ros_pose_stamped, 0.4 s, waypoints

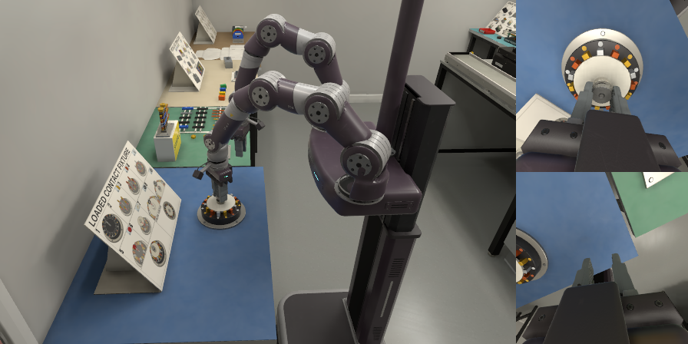R 376 -302 121, -1 0 -100, -32 -95 0, 33. L 453 -68 83, 0 0 -100, -56 83 0, 30. Base. Camera 374 963 877, -4 -83 -56, -100 5 0
right_pose: {position: {x: 0.3757, y: -0.3025, z: 0.1213}, orientation: {x: -0.986, y: 0.164, z: 0.004, w: 0.001}}
right_gripper: {position: 0.0328}
left_pose: {position: {x: 0.4527, y: -0.0679, z: 0.0834}, orientation: {x: -0.293, y: 0.956, z: -0.001, w: 0.001}}
left_gripper: {position: 0.0304}
base: {forward: 0.0000, left: 0.0000, turn_left: 0.000}

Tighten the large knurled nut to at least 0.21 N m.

right_pose: {position: {x: 0.3756, y: -0.3024, z: 0.1214}, orientation: {x: -0.986, y: 0.164, z: 0.004, w: 0.001}}
left_pose: {position: {x: 0.4524, y: -0.0681, z: 0.0835}, orientation: {x: 0.134, y: 0.991, z: -0.001, w: 0.002}}
left_gripper: {position: 0.0004}
base: {forward: -0.0001, left: 0.0000, turn_left: 0.000}
